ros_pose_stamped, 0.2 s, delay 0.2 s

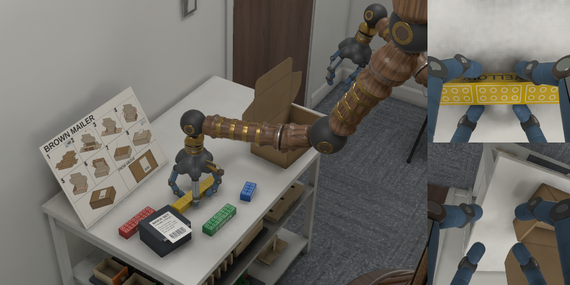R 632 -249 164, 21 27 -94, 18 93 31, 66, tips 0 -43 179, 43 0 179, 0 43 179, -42 0 179. L 642 459 23, 0 1 -100, -79 62 0, 68, tips 0 44 179, 43 0 179, 0 -44 179, -43 0 179. Base. Camera -609 1475 1445, 60 -53 -60, -67 -75 -1
right_pose: {position: {x: 0.6318, y: -0.2486, z: 0.1642}, orientation: {x: 0.106, y: 0.979, z: 0.150, w: 0.093}}
right_gripper: {position: 0.0664}
right_thumb: {thumb_x: 0.0000, thumb_y: -0.0429, thumb_z: 0.1792}
right_index: {index_x: 0.0428, index_y: -0.0002, index_z: 0.1788}
right_middle: {middle_x: -0.0002, middle_y: 0.0431, middle_z: 0.1787}
right_ring: {ring_x: -0.0422, ring_y: -0.0003, ring_z: 0.1790}
left_pose: {position: {x: 0.6423, y: 0.4588, z: 0.0234}, orientation: {x: -0.439, y: 0.899, z: 0.002, w: 0.003}}
left_gripper: {position: 0.0684}
left_thumb: {thumb_x: 0.0000, thumb_y: 0.0437, thumb_z: 0.1793}
left_index: {index_x: 0.0435, index_y: 0.0000, index_z: 0.1790}
left_middle: {middle_x: -0.0001, middle_y: -0.0443, middle_z: 0.1792}
left_ring: {ring_x: -0.0434, ring_y: -0.0002, ring_z: 0.1791}
base: {forward: 0.0000, left: 0.0000, turn_left: 0.000}

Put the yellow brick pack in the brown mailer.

right_pose: {position: {x: 0.6320, y: -0.2485, z: 0.1641}, orientation: {x: 0.106, y: 0.979, z: 0.150, w: 0.093}}
right_gripper: {position: 0.0665}
right_index: {index_x: 0.0424, index_y: -0.0003, index_z: 0.1789}
right_middle: {middle_x: -0.0002, middle_y: 0.0425, middle_z: 0.1787}
right_ring: {ring_x: -0.0423, ring_y: -0.0003, ring_z: 0.1790}
left_pose: {position: {x: 0.6420, y: 0.4592, z: 0.0232}, orientation: {x: -0.439, y: 0.899, z: 0.002, w: 0.003}}
left_gripper: {position: 0.0392}
left_thumb: {thumb_x: 0.0000, thumb_y: 0.0351, thumb_z: 0.1776}
left_index: {index_x: 0.0348, index_y: 0.0001, index_z: 0.1773}
left_middle: {middle_x: -0.0002, middle_y: -0.0348, middle_z: 0.1775}
left_ring: {ring_x: -0.0344, ring_y: 0.0002, ring_z: 0.1774}
base: {forward: 0.0000, left: -0.0001, turn_left: 0.000}
